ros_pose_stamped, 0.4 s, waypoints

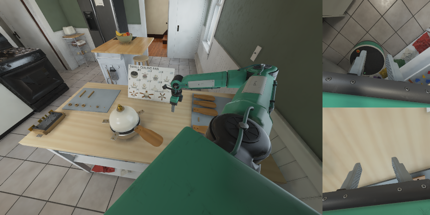R 417 -537 120, 0 0 -100, 35 -94 0, 65. L 245 555 299, 0 1 -100, 94 -35 0, 42. Base. Head -47 45. Camera 107 -60 678, 48 -52 -71, -73 -68 0
right_pose: {position: {x: 0.4175, y: -0.5370, z: 0.1201}, orientation: {x: 0.984, y: 0.176, z: 0.001, w: 0.000}}
right_gripper: {position: 0.0647}
left_pose: {position: {x: 0.2454, y: 0.5547, z: 0.2992}, orientation: {x: -0.821, y: -0.571, z: -0.002, w: 0.002}}
left_gripper: {position: 0.0419}
base: {forward: 0.0000, left: 0.0000, turn_left: 0.000}
head: {pan: -0.821, tilt: 0.786}

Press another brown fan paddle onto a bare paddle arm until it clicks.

right_pose: {position: {x: 0.3912, y: -0.6735, z: 0.0966}, orientation: {x: 0.976, y: 0.219, z: -0.001, w: 0.001}}
left_pose: {position: {x: 0.2456, y: 0.5548, z: 0.2991}, orientation: {x: -0.821, y: -0.571, z: -0.002, w: 0.002}}
base: {forward: -0.0001, left: -0.0002, turn_left: 0.000}
